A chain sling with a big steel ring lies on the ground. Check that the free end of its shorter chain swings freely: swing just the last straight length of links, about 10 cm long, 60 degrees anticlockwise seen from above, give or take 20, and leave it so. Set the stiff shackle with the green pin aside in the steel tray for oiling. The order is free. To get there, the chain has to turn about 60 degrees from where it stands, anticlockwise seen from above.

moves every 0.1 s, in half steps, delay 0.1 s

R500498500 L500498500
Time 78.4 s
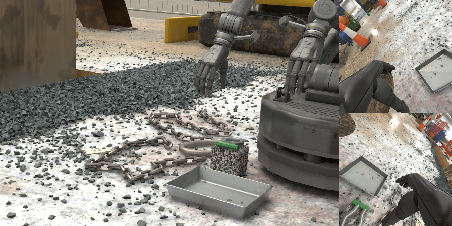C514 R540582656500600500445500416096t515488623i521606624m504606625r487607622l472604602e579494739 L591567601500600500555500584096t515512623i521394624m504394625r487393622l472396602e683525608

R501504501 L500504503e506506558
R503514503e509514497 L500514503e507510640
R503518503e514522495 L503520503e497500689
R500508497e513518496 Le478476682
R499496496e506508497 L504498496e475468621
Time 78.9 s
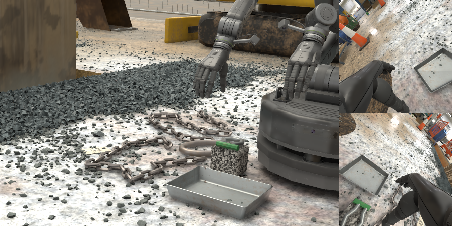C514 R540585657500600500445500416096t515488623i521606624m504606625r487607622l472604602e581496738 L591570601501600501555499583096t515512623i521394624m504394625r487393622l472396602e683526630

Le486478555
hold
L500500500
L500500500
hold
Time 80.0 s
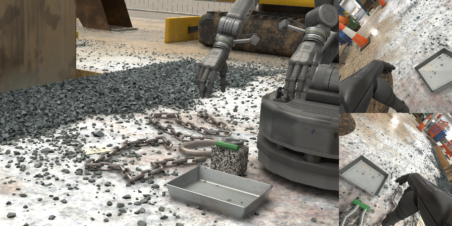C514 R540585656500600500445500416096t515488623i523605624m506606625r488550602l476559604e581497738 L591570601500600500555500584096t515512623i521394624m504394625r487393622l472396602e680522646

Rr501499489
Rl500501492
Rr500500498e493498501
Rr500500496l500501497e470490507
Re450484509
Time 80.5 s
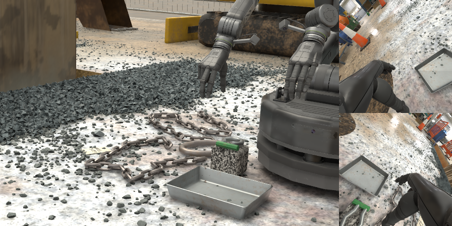C514 R540585656500600500445500416096t515488623i523606624m506606625r490540569l479538561e581497738 L591570601500600500555500584096t515512623i521394624m504394625r487393622l472396602e680522646

Re440480510
Re439480506
Re436478503
Re434478500
Re435480496
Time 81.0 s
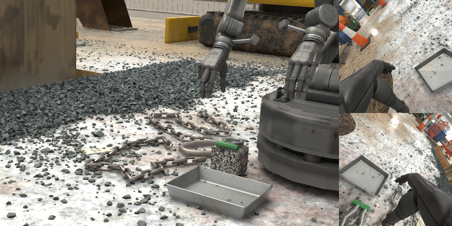C514 R540585656500600500445500416096t515488623i523606624m506606625r490540566l479539560e567492740 L591569601500600500555500584096t515512623i521394624m504394625r487393622l472396602e680522646

Re435480493
Re431480486
Re431480483
Re430478479
Re428480472
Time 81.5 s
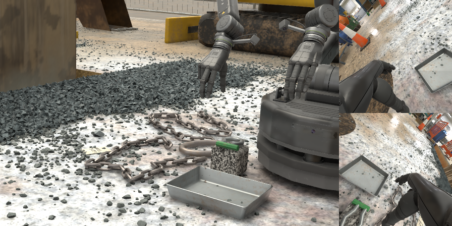C514 R540585656500600500445500416096t515488623i523606624m506606625r490540566l479539560e550487738 L591570601500600500555500584096t515512623i521394624m504394625r487393622l472396602e680522646

R500500500t500502501i500497501m500498500e433480470
R508510503500512500500t500503501i500496501e473504481
R515520507500526500500t500510503i500492502m500495501r500501498l500500498
R524530510500536500500t500501500i501500500m500498500r500501500l501500500
R522530509500538500500t500499500r500500501
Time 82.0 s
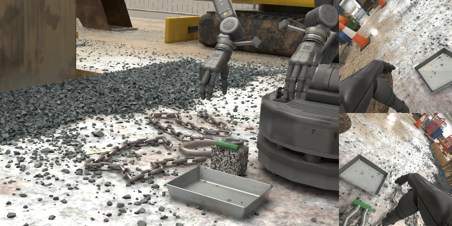C514 R541587657500600500438500421095t515492624i523601626m506604626r490540565l479539559e541486733 L591570601500600500555500584096t515512623i521394624m504394625r487393622l472396602e680522646

R524532508500538500500l500500501
R521532507500538500500i500501500
R521532507500538500500e565542493
R522530509500538500500e561538488
R522532509501536501500
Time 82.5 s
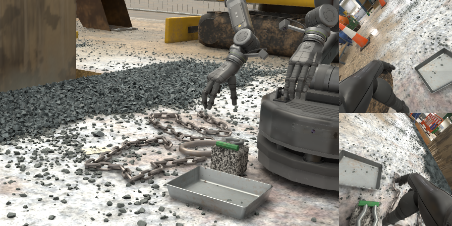C514 R547596659500600500416500446096t515491624i524603625m506603625r490540566l479539560e559498734 L591570601500600500555500584096t515512623i521394624m504394625r487393622l472396602e680522646

R521532507501536501500
R520532509500538500500
R520530509500538500500
R522530509500538500500
R522532509500536500500
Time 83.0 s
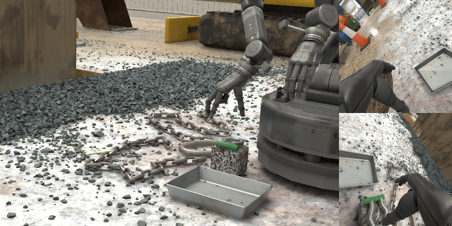C514 R553605662500600500402500480096t515491624i524603625m506603625r490540566l479539560e579508728 L591570601500600500555500584096t515512623i521394624m504394625r487393622l472396602e680522646

R521532507501536501500e549526467
R521530507501538501500e542526465
R521530507500538500500e530524465
R522532509500536500500e528522465
R513520504500524500500
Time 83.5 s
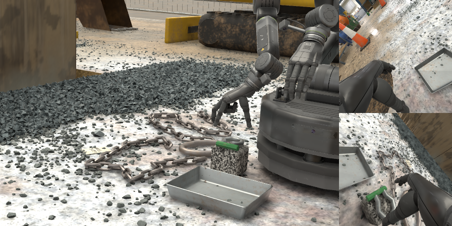C514 R558613664500600500401500511096t515491624i524603625m506603625r490540566l479539560e588514721 L591570601500600500555500584096t515512623i521394624m504394625r487393622l472396602e680522646

hold
R500498500
hold
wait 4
R500496500
hold
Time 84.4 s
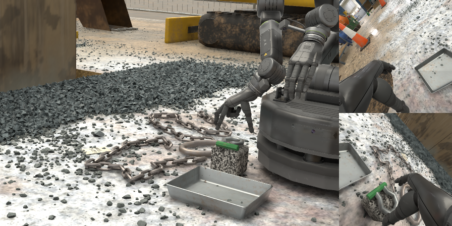C514 R560616664500600500402500521096t515491624i524603625m506603625r490540566l479539560e590515718 L591570601500600500555500584096t515512623i521394624m504394625r487393622l472396602e680522646

hold
hold
R500506500513500499500
R500514497524500496500e485524467
R499518496531500495500e474530456
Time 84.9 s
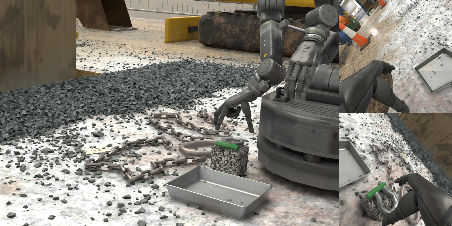C514 R559616664501600505402500521096t515491624i524603625m506603625r490540566l479539560e590516717 L591570601500600500555500584096t515512623i521394624m504394625r487393622l472396602e680522646

R497522497531500495500e475530451
R500530497526500495500e477526450
R501538499517500495500e474522453
R499536499509500497500e481516463
R497528500
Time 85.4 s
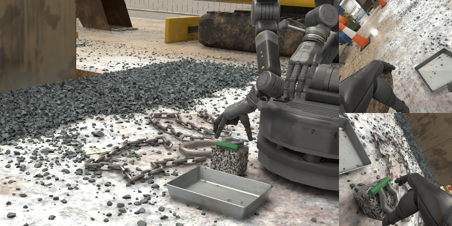C514 R559625665505596527402500521096t515491624i524603625m506603625r490540566l479539560e583524703 L591569601500600500555500584096t515512623i521394624m504394625r487393622l472396602e680522646

R500514500
R500502500
hold
Rt500504500i500499500m500497500
Rt500510500i500493500m500492500
Rt500513500i500489500m500488500
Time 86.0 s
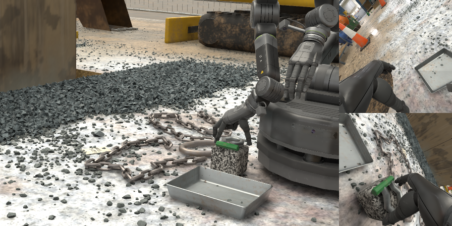C514 R559627665506596527402500521093t515494624i524601626m506601625r490540566l479539560e583524702 L591570601500600500555500584096t515512623i521394624m504394625r487393622l472396602e680522646

Rt500512500i500489500m501488500
Rt500511500i500489500m501488500
Rt500503500i500501500m500499500
Rt500519499i499495500m500493499r500500498l500500498
Rt502536496i499487500m499485498r500500497
Rt503546490i498479499m499478496l501500497
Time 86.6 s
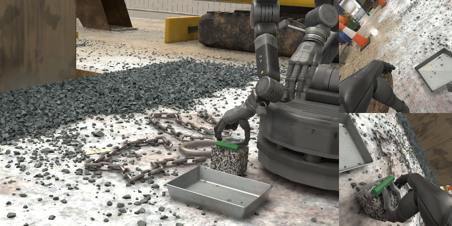C514 R559627665506596527402500521071t515505624i524590626m506591625r490540565l478539559e583524702 L591570601500600500555500584096t515512623i521394624m504394625r487393622l472396602e680522646

Rr500500497
Rt503545490i499477499m500476496r500500497l501501497
hold
Rr500500497l500500498
Rt504544489l500500498
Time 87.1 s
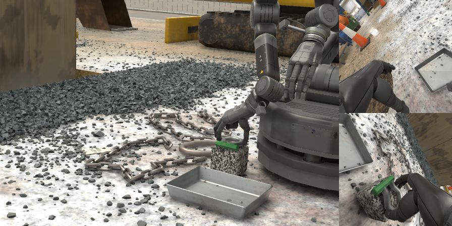C514 R559627665506596527402500521068t515507625i524590626m506591625r491540561l479540555e583524702 L591570601500600500555500584096t515512623i521394624m504394625r487393622l472396602e680522646

R501490499t504543490i498478499m499477496r499500497l500500498
R501474499t504542491l500501498
R497462491501492501500
R493460479501480499500t502539492i498479499m500482497r500501499l500501498
R492478469501468496500t498482503i501501500m501505503r500500508l501498507
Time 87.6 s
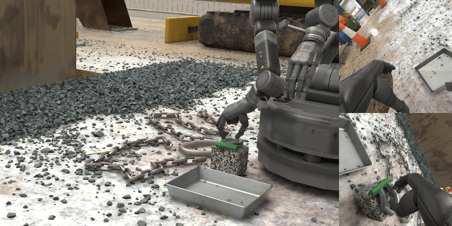C514 R559622663505596527402500517015t518541619i523572625m505571622r490540558l478541552e583523704 L591569601500600500555500584096t515512623i521394624m504394625r487393622l472396602e680522646

R488488462501464496500t497467507i501511501m501512504r500502506
R492496466500468497500i501510500r500502505
R495498480r500500502
Rr500500502
Rr500499501
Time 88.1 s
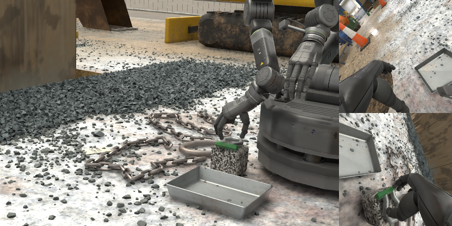C514 R557620656501596529400503494054t515512625i524581625m506582626r490541565l479539559e578523705 L591570601500600500555500584096t515512623i521394624m504394625r487393622l472396602e680522646

Rt500501500r500499501
R501498504497510503500t500495500i500505500m500505500
R501498510494524503500t500489500i500511500m500511500
R501498513491534506500t500484500i500515500m500515500
R501496513491536506500i500512500m500512500
R503496511491536506500t500493500
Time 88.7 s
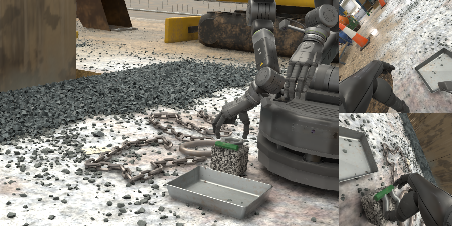C514 R557620658503597525400501509075t515502625i524592625m506592626r490540566l479539559e581523705 L591570601500600500555500584096t515512623i521394624m504394625r487393622l472396602e680522646

R501496513491538506500e509502494
R503498514491538506500e497502494
R501498513493536507500e497502497
R501498513491536506500e500502497
R503498511491536506500e496502499
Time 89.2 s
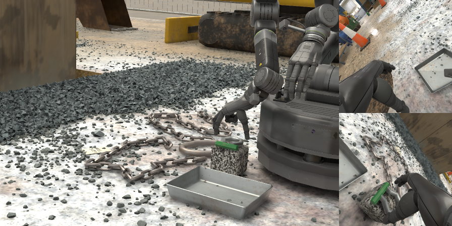C514 R557620661505599516408498540089t515495625i524599625m506599626r490540566l479539559e583523704 L591570601500600500555500584096t515512623i521394624m504394625r487393622l472396602e680522646

R501496513490536507500e499500499
R501498513491536506500e509500497
R504498513491536506500e517500497
R504498513491536506500
R504498513491536506500
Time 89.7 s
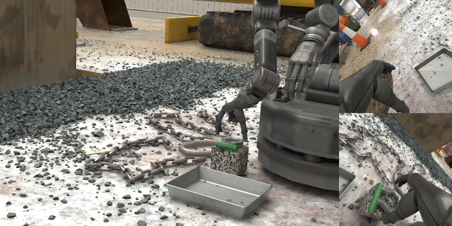C514 R558620663503600506426498568089t515495625i524599625m506599626r490540566l479539559e585523703 L591570601500600500555500584096t515512623i521394624m504394625r487393622l472396602e680522646

R501496513491536506500
R501498510494526506500
hold
hold
hold
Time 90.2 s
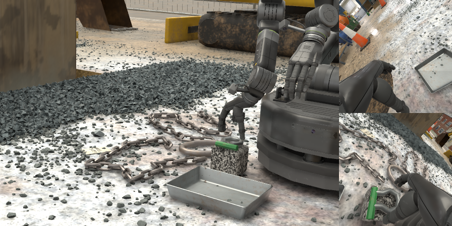C514 R558620666500600500445500584089t515495625i524599625m506599626r490540566l479539559e589523703 L591570601500600500555500584096t515512623i521394624m504394625r487393622l472396602e680522646

Ri500499500
R499502501t500505501i500496501m500498500r500500499
R496506504499498499500t500501499i500499500m500499499r500501500
R494508506t500505501i500497501m500497500r500500499
R496508507500498500500t500498499i500502500m500501500r500500501
R497508503m500501500
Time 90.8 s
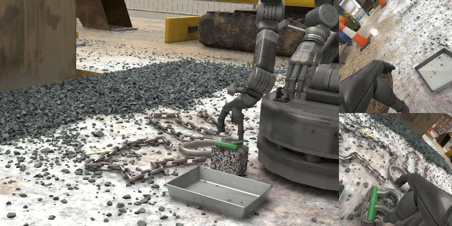C514 R557621666501600500444500583084t515498625i524596626m506597625r490540566l479539559e588523703 L591570601500600500555500584096t515512623i521394624m504394625r487393622l472396602e680522646

R500510500
R501510499
R501510499
R500510500
R500510500
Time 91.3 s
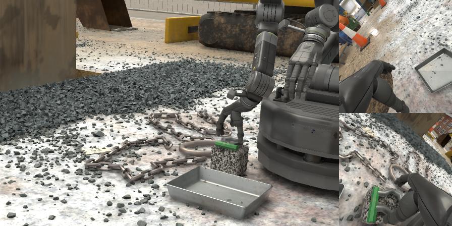C514 R557624667500600500444500583087t515496624i524598626m506598625r490540566l479539559e588524701 L591570601500600500555500584096t515512623i521394624m504394625r487393622l472396602e680522646

R500510500
R500508500
R500506500
R500506500
R501506499
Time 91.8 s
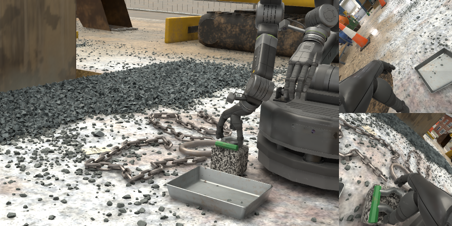C514 R557627667500600500444500583087t515496624i524598626m506598625r490540566l479539559e587525699 L591570601500600500555500584096t515512623i521394624m504394625r487393622l472396602e680522646

R501504499
R500504500
R500504500
R500498500
hold
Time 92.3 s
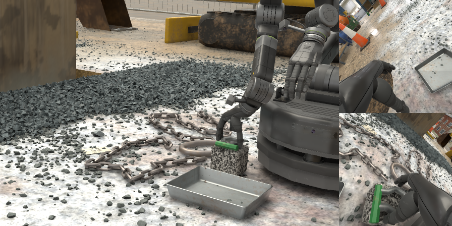C514 R557629667500600500444500583087t515495624i524598626m506598625r490540566l479539559e587525698 L591570601500600500555500584096t515512623i521394624m504394625r487393622l472396602e680522646

hold
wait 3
R503498497t500502500m500499500
R504498496t500508500i500495499m500493500
Rt500513500i500490499m500488500
Rt500513500i500489499m500499500
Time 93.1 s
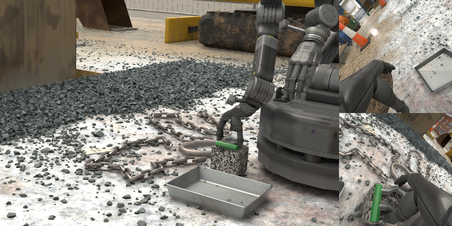C514 R557628666500600500444500583082t515499624i524594625m507598625r490540566l479539559e587525698 L591570601500600500555500584096t515512623i521394624m504394625r487393622l472396602e680522646

Rt500501500i500489500
Rt501516500i500494501m499491500r500500498l500501499
Rt502532497i499486500m499482499r500500497l500500498
Rt503546492i498479499m499475498r500500497l500500497
Ri498478499r500500497l501500497
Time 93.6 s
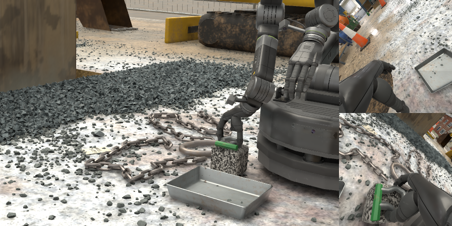C514 R557628666500600500444500583074t514505624i524590625m506598625r490540564l479539558e587525698 L591570601500600500555500584096t515512623i521394624m504394625r487393622l472396602e680522646

R503498497t504543491i498473498m499473497r500500497
R504496496t505540491i497470497r500500497l501501498
R506492494500500500500i497469497r500500497l500500498
R506490494
R504488493m499476497r500501497l500500498
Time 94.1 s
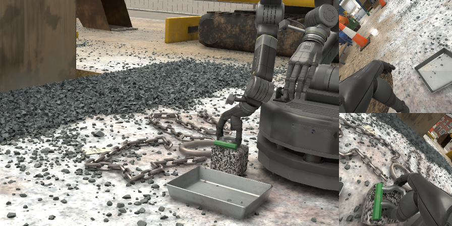C514 R557628667500600500443500582070t514509625i524592625m506595626r490540560l479539554e587525699 L591570601500600500555500584096t515512623i521394624m504394625r487393622l472396602e680522646

R503484494
R499482501t504543490i498473497m500482497l500501498
R499480501
R500478500r499501499l500501499
hold
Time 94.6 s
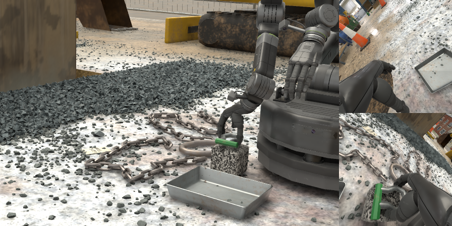C514 R557625666500600500444500583069t515507625i524590625m506592625r490541557l479540552e588525700 L591570601500600500555500584096t515512623i521394624m504394625r487393622l472396602e680522646

hold
Rm500482498r500501499l500501499
hold
R499494499499498501500
R496492487499488499500
R493490473499476499500
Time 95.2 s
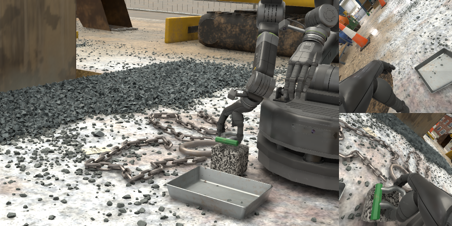C514 R557624666500600500443500582069t515507625i524590625m506592625r490542556l478542550e588524701 L591570601500600500555500584096t515512623i521394624m504394625r487393622l472396602e680522646

R489488460497468497500
R487488457497464497500
R487488454497462497500e462502501
R488488456497462497500e458502499
R485490456497460497500e462500498
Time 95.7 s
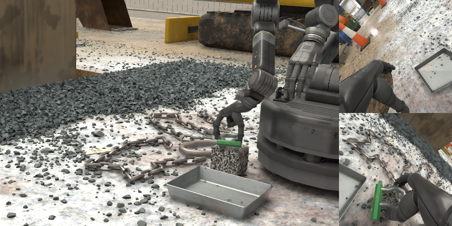C514 R554623655503600499421503561069t515507625i524590625m506592625r490542556l478542550e583525701 L591570601500600500555500584096t515512623i521394624m504394625r487393622l472396602e680522646

R488492456499462496500t503542491r500501500e470502495
R487494454497462497500
R488496456497462497500
R487498454497460497500
R487500454499462496500
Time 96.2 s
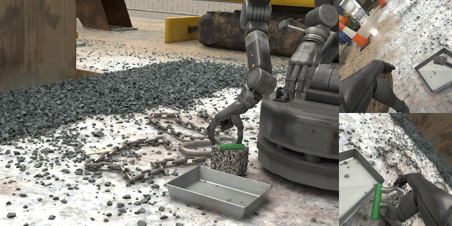C514 R551622644507600499405507531069t515507625i524590625m506592625r490543556l478542550e575525700 L591570601500600500555500584096t515512623i521394624m504394625r487393622l472396602e680522646

R488504453497462494500
R487506454496462496500
R485510453497460497500
R487512454497462497500
R487514454497462497500e465500470
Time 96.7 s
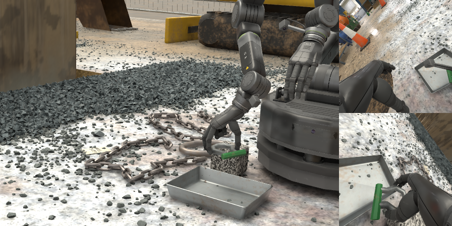C514 R548626632511599501401511496069t515507625i524590625m506592625r490543556l478542550e568525695 L591570601500600500555500584096t515512623i521394624m504394625r487393622l472396602e680522646

R488516456497462497500e464500468
R485516453497462497500
R488516453497462494500
R488514456499464496500
R489514460497468497500
